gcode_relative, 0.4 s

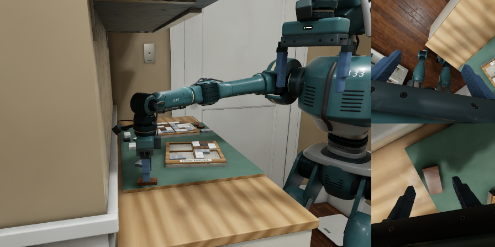R 632 -292 50, 0 0 -100, -58 -81 0, 68. L 480 96 335, 0 0 -100, 0 -100 0, 110. Base. Camera 1024 361 398, -62 -74 -25, -77 64 -1

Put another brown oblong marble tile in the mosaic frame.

T1 G91 G1 X0.8 Y-0.6 Z-9.2 A0.0 B0.0 C0.0 S44.8
